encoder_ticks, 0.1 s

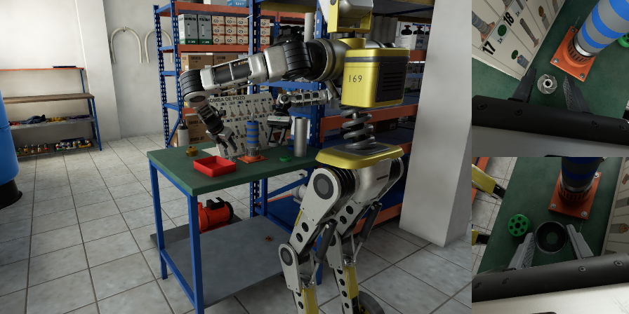R joints 58 26 -76 76 -82 72 -78, 432 -27 71, -28 52 -81, 88 47 -1, 52. L joints 69 57 -99 91 -66 36 -59, 472 192 66, 20 -60 -78, -95 -31 0, 46. Torso joints 434. Base. Camera -651 853 426, 81 -50 -30, -53 -85 -2
2709,2341,1188,2910,1114,2873,1164,52,2828,2692,926,3079,1293,2455,1373,46,434,0,0,2048

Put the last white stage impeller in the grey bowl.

2734,2357,1198,2972,1110,2867,1251,48,2828,2692,926,3079,1293,2455,1373,46,434,0,0,2048
